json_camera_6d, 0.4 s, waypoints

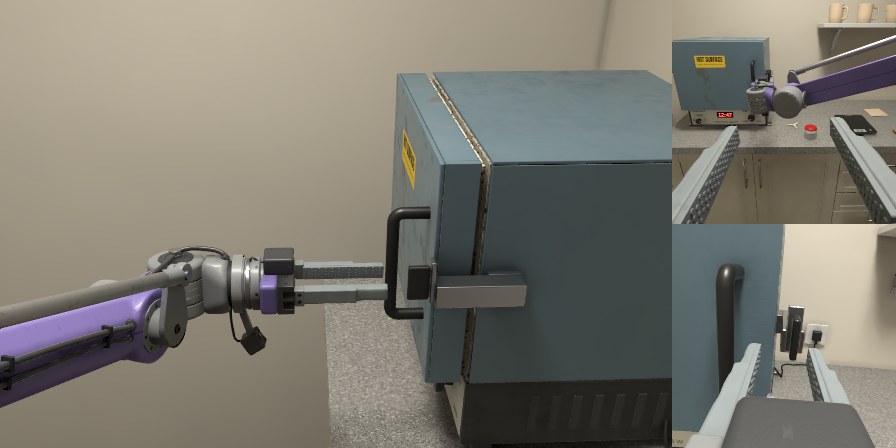R 48 69 852, 100 -2 4, 4 44 -89, 40. L -583 11 713, 100 5 6, 4 36 -93, 80. Camera 1647, 0 -90 -45
{"right": {"position": [0.048, 0.069, 0.852], "rotation": [0.002, -0.896, -0.445, 0.043, 0.445, -0.895], "gripper": 0.040}, "left": {"position": [-0.583, 0.011, 0.713], "rotation": [0.068, -0.932, -0.357, 0.040, 0.360, -0.932], "gripper": 0.080}}

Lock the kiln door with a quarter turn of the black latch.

{"right": {"position": [0.092, 0.070, 0.842], "rotation": [0.002, -0.896, -0.445, 0.042, 0.444, -0.895], "gripper": 0.024}, "left": {"position": [-0.583, 0.011, 0.714], "rotation": [0.068, -0.932, -0.357, 0.041, 0.360, -0.932], "gripper": 0.080}}
